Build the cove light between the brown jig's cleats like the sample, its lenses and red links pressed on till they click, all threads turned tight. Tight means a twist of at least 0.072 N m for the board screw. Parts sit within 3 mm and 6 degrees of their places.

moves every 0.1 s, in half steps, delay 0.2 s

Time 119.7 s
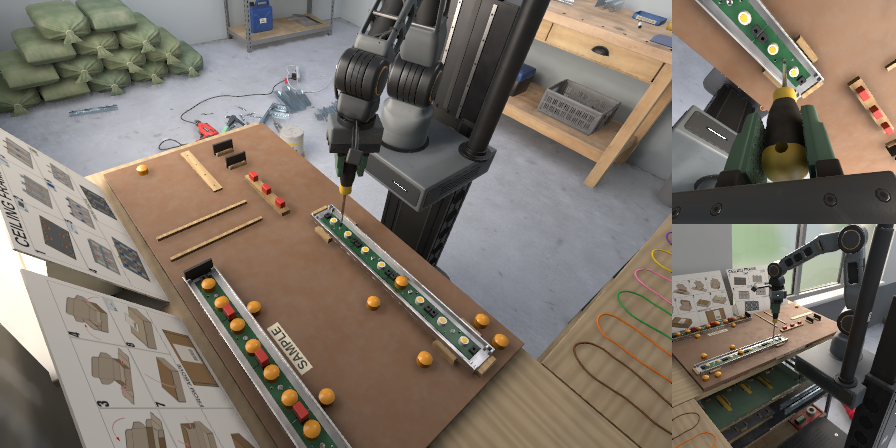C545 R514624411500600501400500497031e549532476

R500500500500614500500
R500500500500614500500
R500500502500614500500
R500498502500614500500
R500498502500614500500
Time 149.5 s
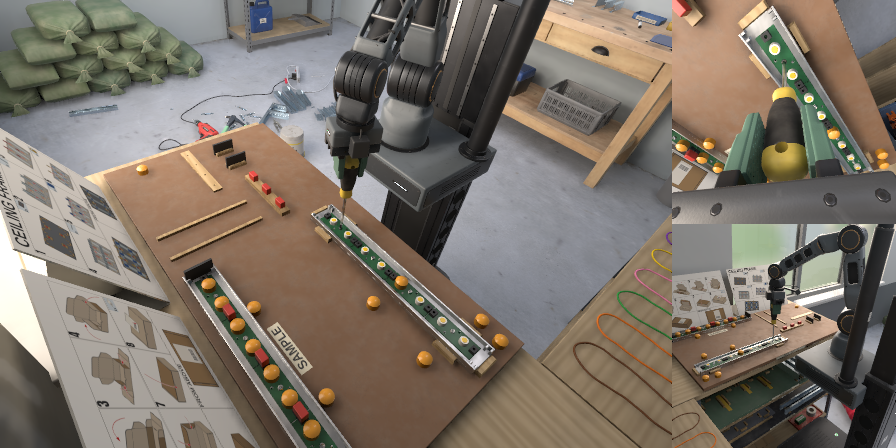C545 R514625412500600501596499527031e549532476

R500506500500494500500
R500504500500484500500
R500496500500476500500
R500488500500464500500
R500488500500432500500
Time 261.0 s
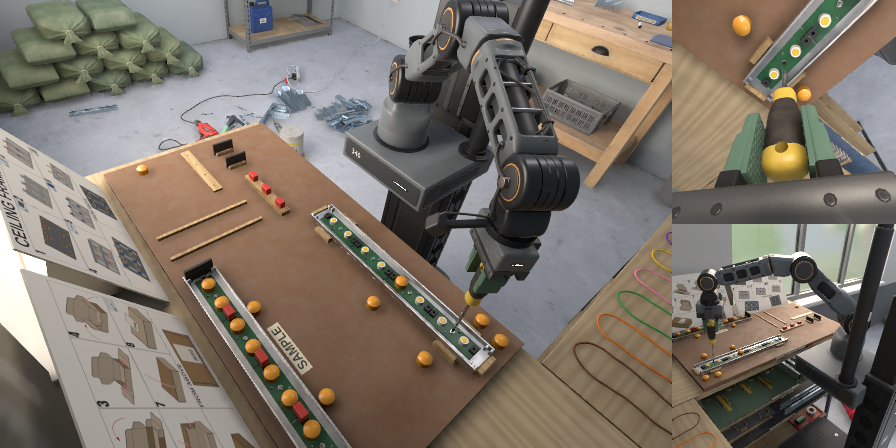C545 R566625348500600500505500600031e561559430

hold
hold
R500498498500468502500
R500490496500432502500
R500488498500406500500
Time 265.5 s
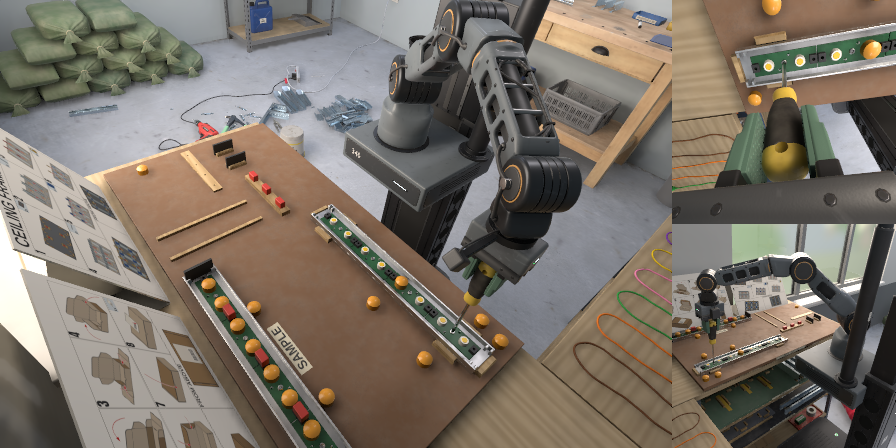C545 R566625347500600501444499583031e561559430

R500510502500610500500
R500510500500568500500
R500510500500526500500
hold
hold
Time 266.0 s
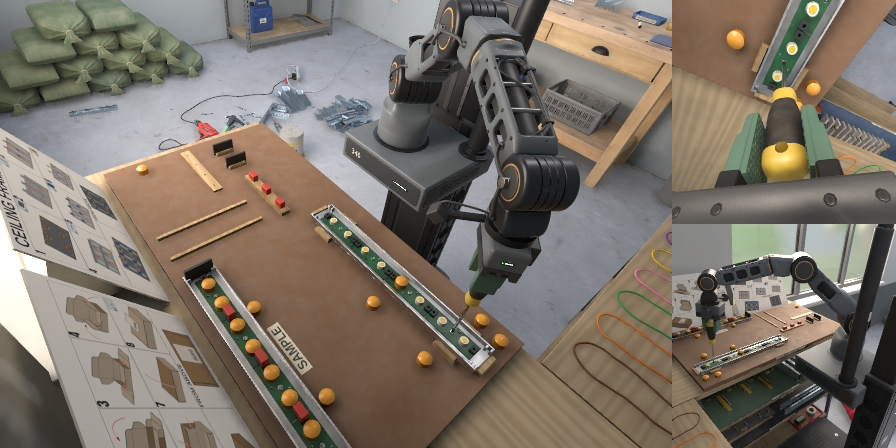C545 R566625348500600500523500597031e561559430

R500500498500486502500
R500490498500464502500
R498490498500432500500
R498494498500402500500
R500500498500388500500
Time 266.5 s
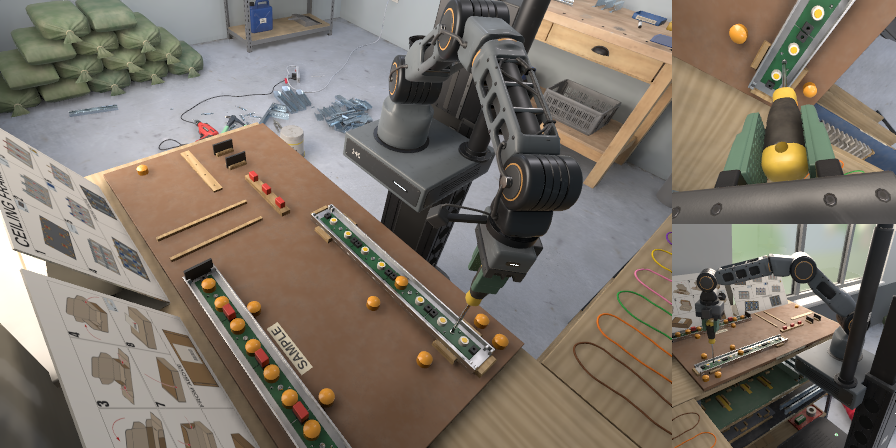C545 R566625348500600501512499599031e561559430

R502500498500384500500
R502500500500384500500
R502500500500384500500
R502502500500384500500
R502502500500384500500
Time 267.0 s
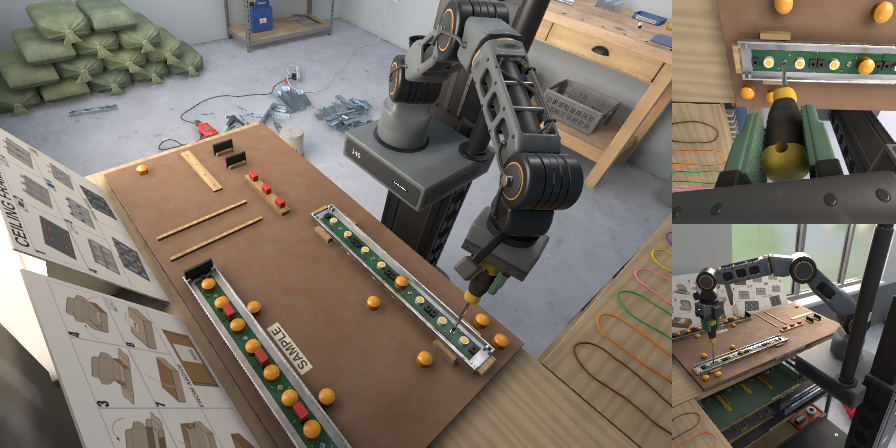C545 R566624347500600501415500553031e561559430

R502502500500384500500
R502500500500384500500
R502500502500384500500
R502502502500386500500
R500508502500384500500
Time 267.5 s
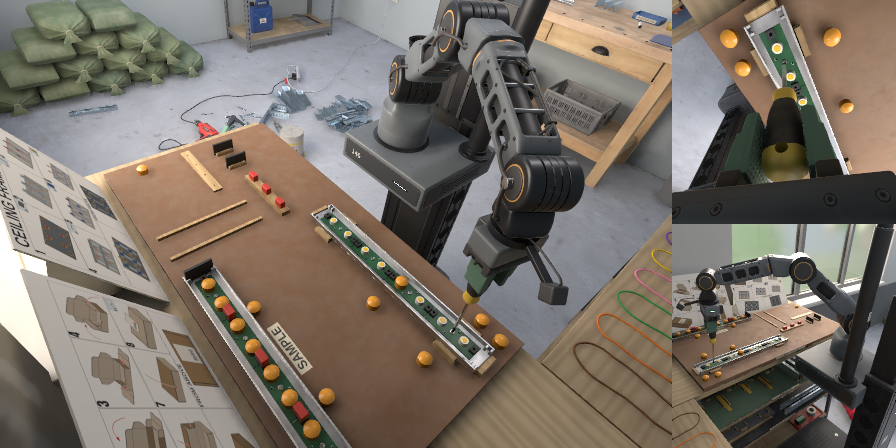C545 R566625347500600501409501458031e561559430

R500512502500400500500
R500512502500476500500
R500512500500558500500
R498512498502598500500
R498512498502606500500
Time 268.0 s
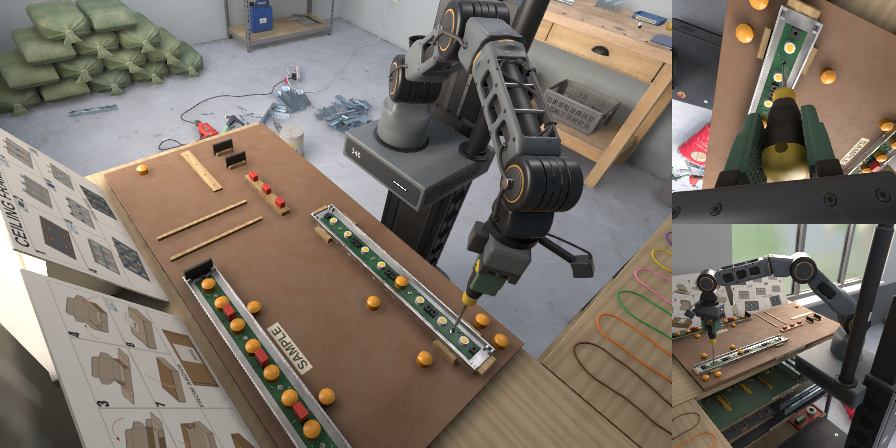C545 R567625347500600500461500408031e561559430

R498512500500606500500
R498512500500606500500
R498512498500606498500
R496512498500606498500
R498512500500606500500
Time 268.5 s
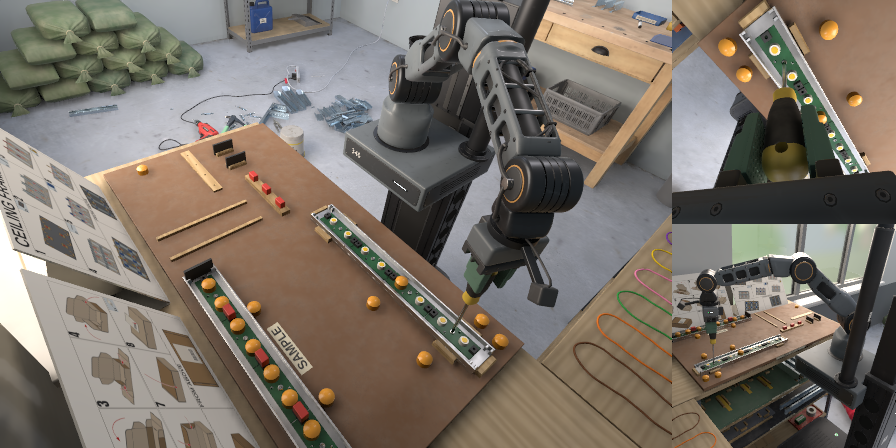C545 R566625347500600500404500471031e561559430

R498512500500606500500
R498512500500606500500
R498512500500606500500
R498512500500606500500
R498510500500600500500
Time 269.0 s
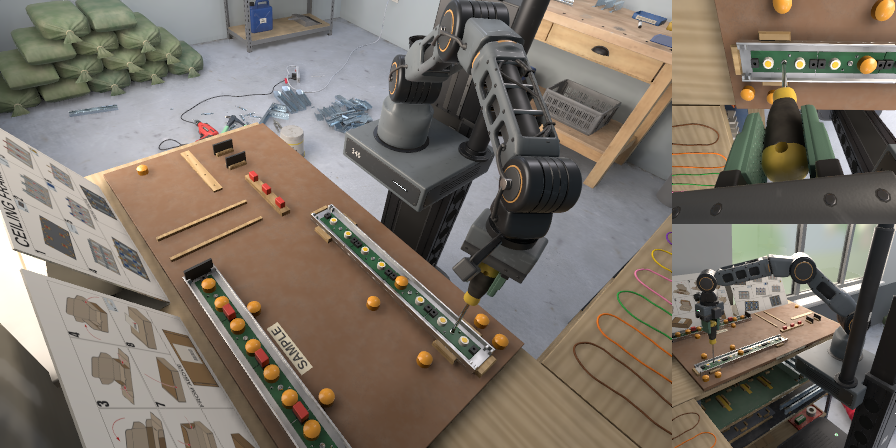C545 R566625347500600501429499570031e561559430

R498510500500564500500
hold
hold
hold
R498510500500496500508
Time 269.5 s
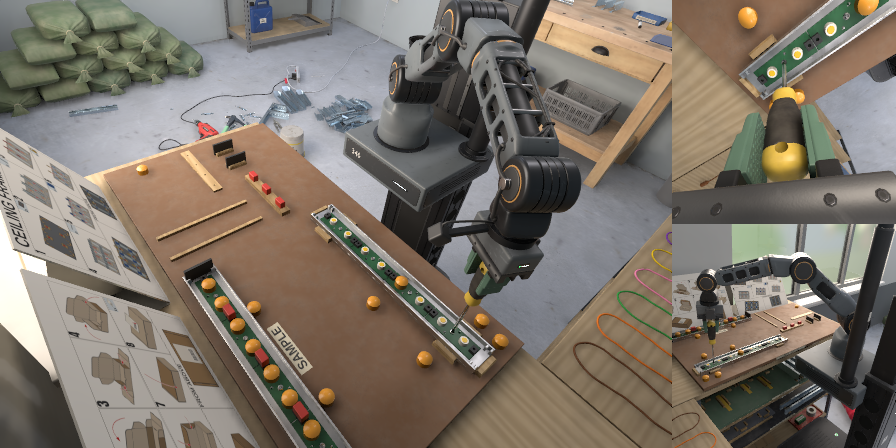C545 R566625347500600501477499597031e561559430

R498506500500490500500
R500498500500492500500
R498490504500496502500
R482480522498490504500
R464476547497480506500
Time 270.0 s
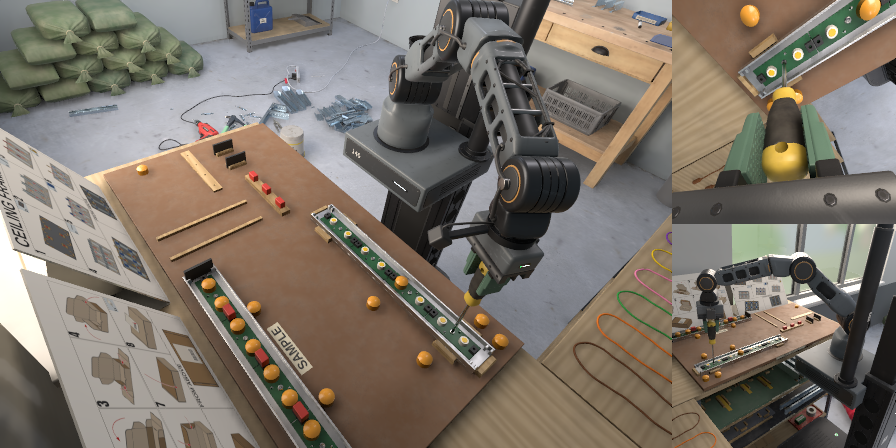C545 R566625347500600501472499596031e561559430

R443478573497468508500
R432484590495458510500
R427488598495456510500
R425492600495456510500
R425498600493456509500
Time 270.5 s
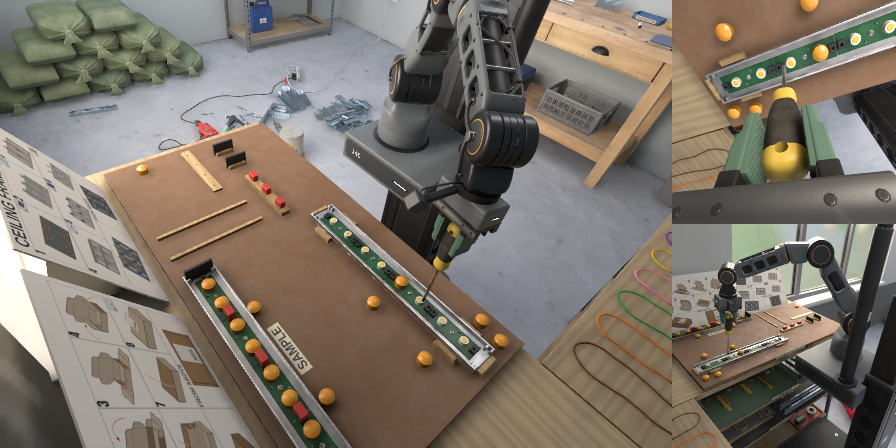C545 R553620365494600496446500584032e557545445

R425502600491454509500
R425504598491454509500
R427506598491456507500
R427506598491456507500
R427506600489456507500
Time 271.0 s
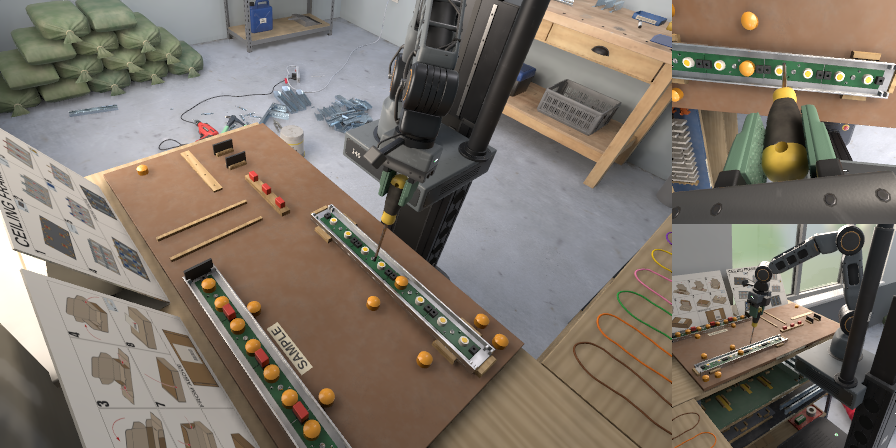C545 R533620392490598484416500554032e554533471

R427506598490456505500
R427506598490456503500
R427506598490456503500
R427506598490456503500
R427508596490456501500
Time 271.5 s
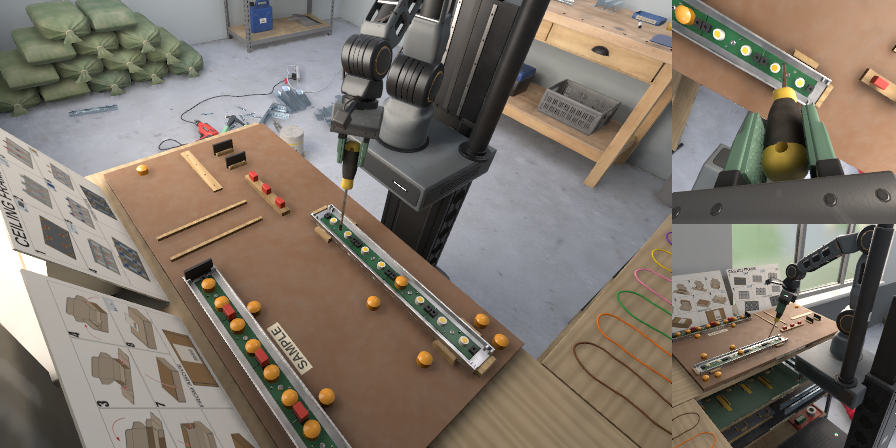C545 R516622417496596472402501519032e558530492

R429508596490454499500
R427506598488454497500
R427506600488456497500
R427508600488456497500
R429512600490454495500
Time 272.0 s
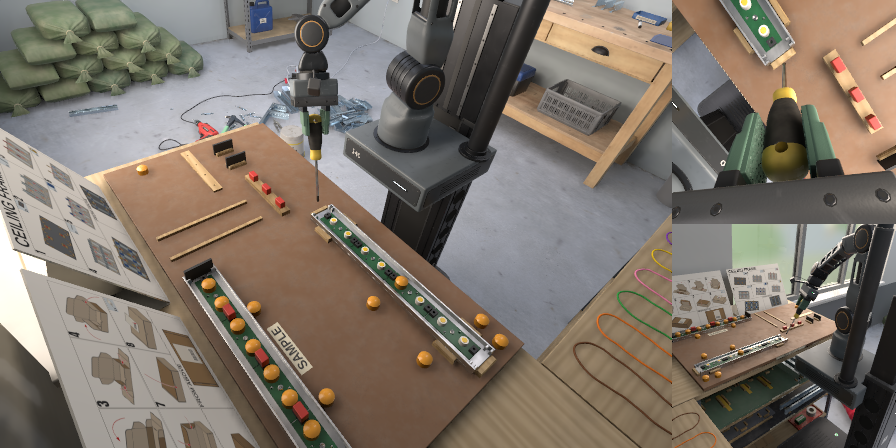C545 R495624447513591461404501472032e556530490

R431526596490456495500
R438542587492462495500
R461542555496476496500
R484536521
R489528511506500505500
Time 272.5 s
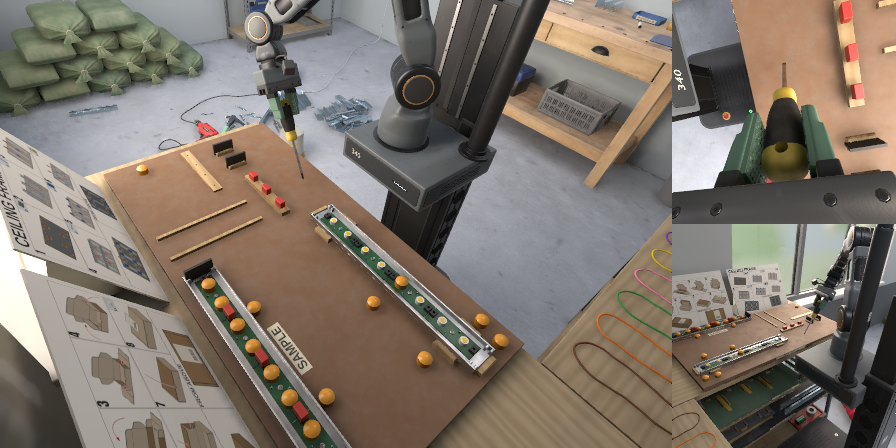C545 R479631472532586461422500438032e532535490

R482528521509502509500
R471534532515500511500
R466542539519500514500
R466550539521500516500
R469554537521500518500
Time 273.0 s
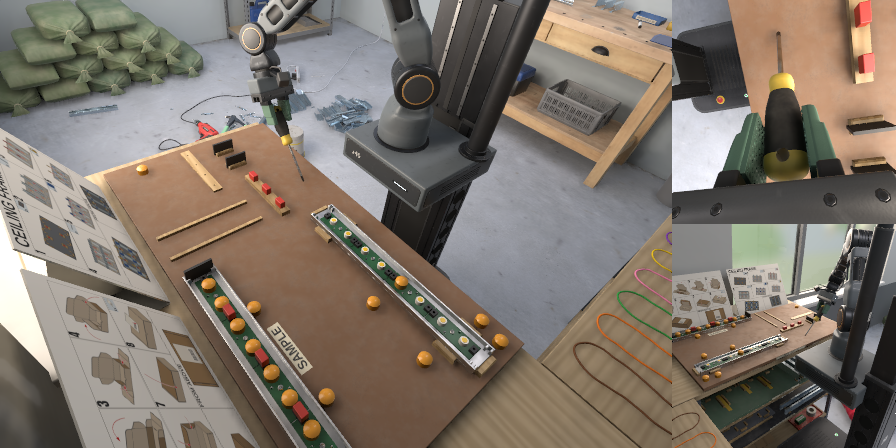C545 R474640478527591468423501437032e524538491

R471556532521500518500
R475558528521500518500
R480562524521500516500
R482564521521500516500
R487558515517500516500
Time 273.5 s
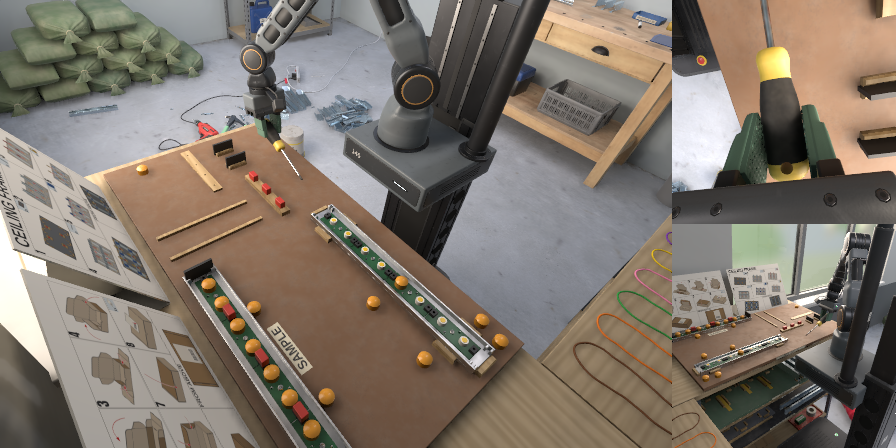C545 R466655487513598486423501436032e516542492

R491548509515500513500
R495536506511500511500
R498524504507500507500
hold
R500512500
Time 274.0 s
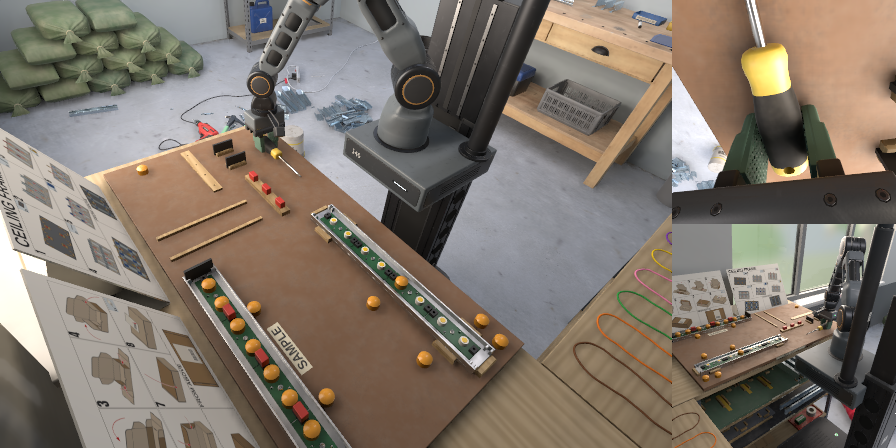C545 R463668490502600499423500436032e509547491

hold
hold
R500512500502500500514
hold
hold
R500506500
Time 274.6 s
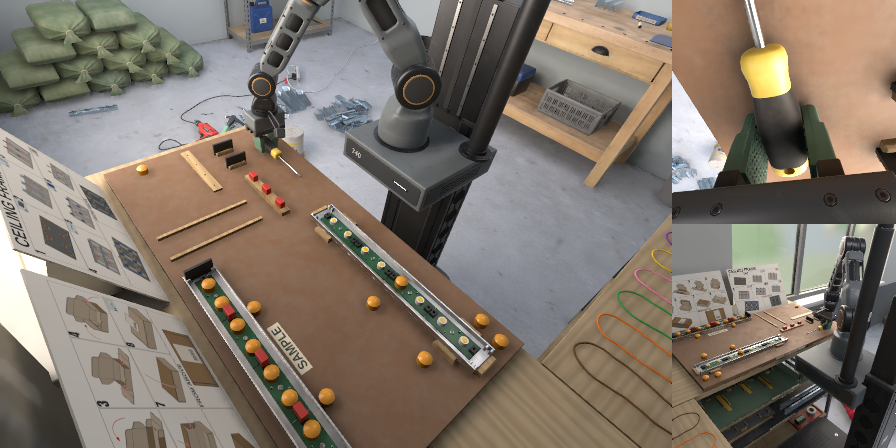C545 R463668490501600500423501436032e509547490

hold
hold
R502498502
R502486502
R500470500
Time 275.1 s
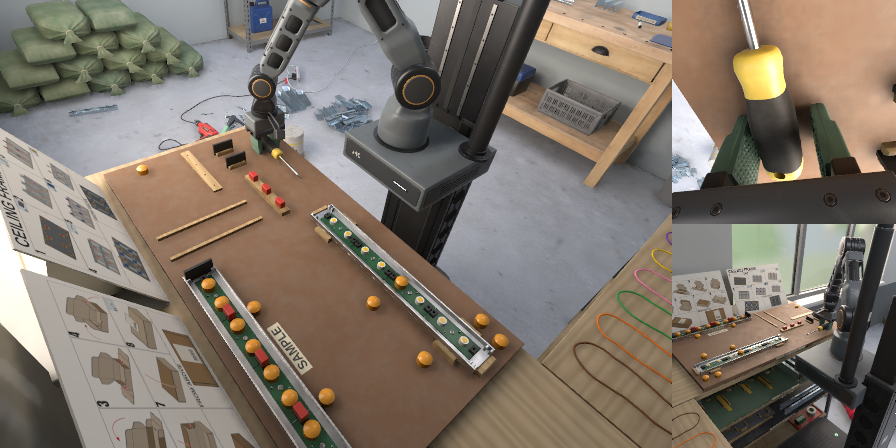C545 R463669490501600500423501436046e508547490

R500456500
R503456486500500500497
R509462465
R516468435
R524474408500500500497
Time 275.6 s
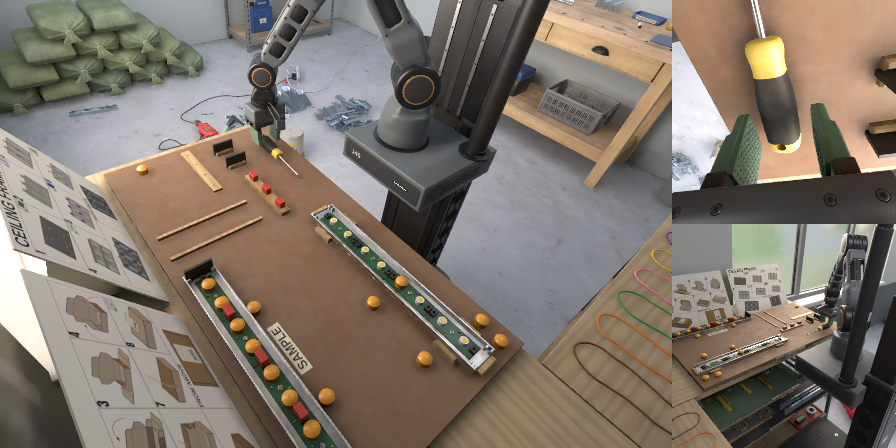C545 R463662490501600500423501436046e514543490

R528480392
R530486388498500498497
R530492386
R528498384498500500497
R528504386
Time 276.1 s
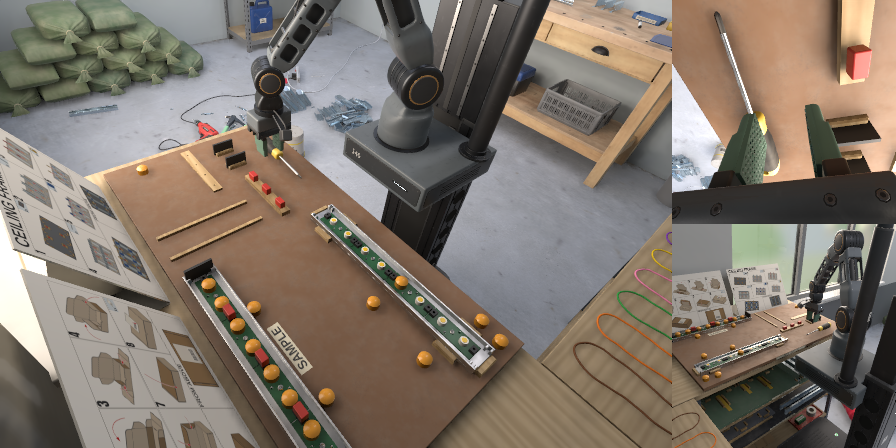C545 R470654465501600501423501436038e522539480

R530508386500500500497
R527516398
R521524420498500500497
R513522449
R504512478498500500497
